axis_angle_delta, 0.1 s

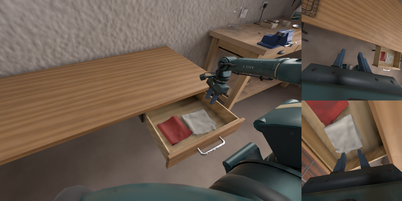R 410 -574 822, 2 7 -100, 94 -33 0, 36. L 387 282 1122, 47 -22 -85, -4 -97 23, 38. Base. Head -29 43. Camera 102 -40 1303, 64 -35 -68, -48 -88 0

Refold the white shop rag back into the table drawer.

right position: 0.4 -0.9 -2.5; rotation: -0.22 0.04 0.98 7.2
left position: 0.0 0.0 0.0
base: 0.0 0.0 0.0
